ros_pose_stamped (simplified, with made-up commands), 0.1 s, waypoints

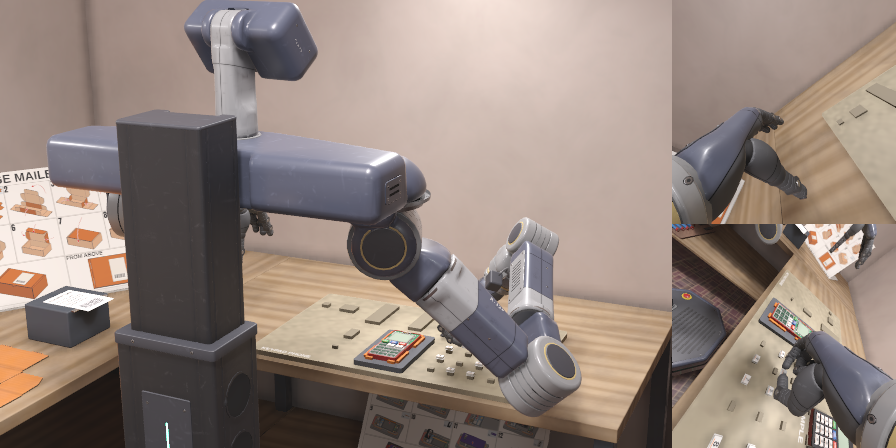R 404 -222 47, 3 -1 -100, 6 100 -1, 2, tips 17 34 106, 18 58 108, 7 44 70, -10 41 62, -21 40 56. L 467 250 162, 26 0 -97, -97 0 -26, 96, tips 15 12 123, 21 -106 124, 4 -106 125, -13 -107 122, -28 -104 102. Base. Camera -1191 -782 760, 86 44 -28, 45 -89 -2
right_pose: {position: {x: 0.4044, y: -0.2218, z: 0.0468}, orientation: {x: 0.030, y: 0.999, z: -0.005, w: 0.014}}
right_gripper: {position: 0.0018}
right_thumb: {thumb_x: 0.0175, thumb_y: 0.0339, thumb_z: 0.1063}
right_index: {index_x: 0.0183, index_y: 0.0577, index_z: 0.1080}
right_middle: {middle_x: 0.0067, middle_y: 0.0437, middle_z: 0.0699}
right_ring: {ring_x: -0.0096, ring_y: 0.0412, ring_z: 0.0615}
right_little: {little_x: -0.0215, little_y: 0.0403, little_z: 0.0559}
left_pose: {position: {x: 0.4666, y: 0.2501, z: 0.1617}, orientation: {x: -0.702, y: 0.700, z: -0.091, w: 0.092}}
left_gripper: {position: 0.0960}
left_thumb: {thumb_x: 0.0150, thumb_y: 0.0120, thumb_z: 0.1231}
left_index: {index_x: 0.0211, index_y: -0.1057, index_z: 0.1242}
left_middle: {middle_x: 0.0040, middle_y: -0.1062, middle_z: 0.1253}
left_ring: {ring_x: -0.0126, ring_y: -0.1069, ring_z: 0.1215}
left_little: {little_x: -0.0282, little_y: -0.1044, little_z: 0.1022}
base: {forward: 0.0000, left: 0.0000, turn_left: 0.000}

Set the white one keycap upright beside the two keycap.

right_pose: {position: {x: 0.4010, y: -0.1457, z: 0.0467}, orientation: {x: 0.033, y: 0.998, z: -0.033, w: 0.030}}
right_gripper: {position: 0.0000}
right_thumb: {thumb_x: 0.0176, thumb_y: 0.0353, thumb_z: 0.1053}
right_index: {index_x: 0.0188, index_y: 0.0568, index_z: 0.1081}
right_middle: {middle_x: 0.0066, middle_y: 0.0437, middle_z: 0.0698}
right_ring: {ring_x: -0.0097, ring_y: 0.0413, ring_z: 0.0614}
right_little: {little_x: -0.0213, little_y: 0.0404, little_z: 0.0559}
left_pose: {position: {x: 0.4665, y: 0.2502, z: 0.1617}, orientation: {x: -0.702, y: 0.700, z: -0.091, w: 0.091}}
base: {forward: 0.0009, left: -0.0008, turn_left: 0.000}
